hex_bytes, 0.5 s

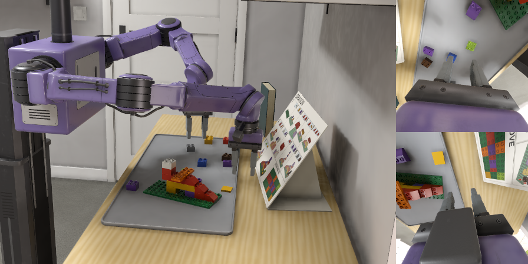R 150 542 1331, 0 100 0, 99 0 -17, 42. L 10 516 1570, -1 100 0, -99 -1 -17, 42. Base. Camera 655, 1 31 95, 100 -3 0

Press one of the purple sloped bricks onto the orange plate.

8008008008008008008E53CA49B8A68107FC3678EB800800800
